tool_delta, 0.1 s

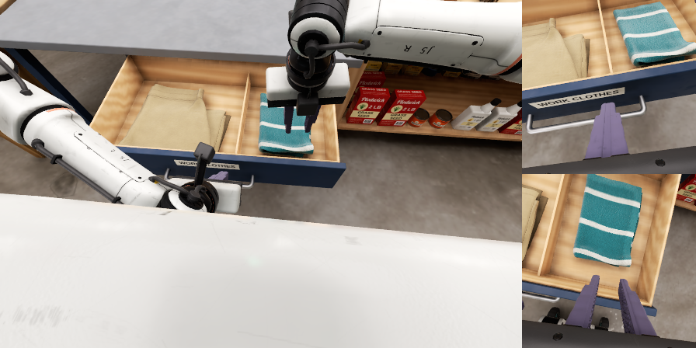R 84 403 329, 7 98 20, 100 -7 0, 32. L -93 493 244, 7 78 62, 99 1 -11, 0. Base. Head 6 63. Camera 1296, 0 89 46, 100 0 0

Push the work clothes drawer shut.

R500500500 L497482516500515499500
